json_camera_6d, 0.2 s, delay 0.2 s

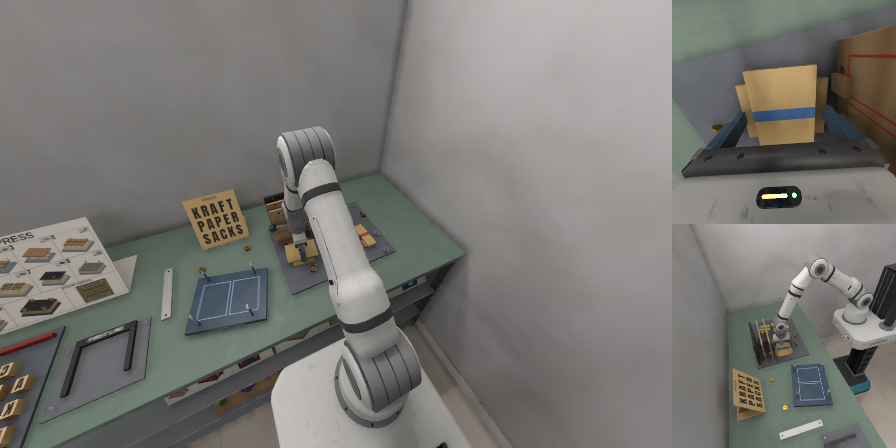R -148 102 941, 0 70 71, -31 -68 67, 110. Base. Camera 1644, 0 -70 -71
{"arm": {"position": [-0.148, 0.102, 0.941], "rotation": [-0.951, 0.221, -0.216, -0.309, -0.677, 0.668], "gripper": 0.110}, "base": [0.000, 0.000, 0.000]}

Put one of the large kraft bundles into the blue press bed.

{"arm": {"position": [-0.148, 0.108, 0.947], "rotation": [-0.951, 0.221, -0.217, -0.310, -0.678, 0.667], "gripper": 0.110}, "base": [0.000, 0.000, 0.000]}
